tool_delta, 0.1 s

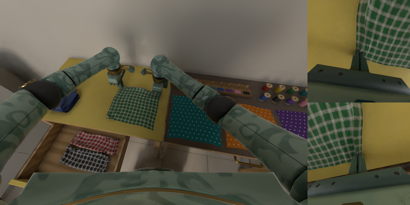R 27 533 394, 0 100 1, 21 0 98, 2. L -194 533 447, 0 100 1, -21 1 -98, 2. Base. Head 0 58. Camera 1306, 0 85 53, 100 0 0

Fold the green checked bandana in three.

R499498504500500500506 L500502504499500500506 B500500500
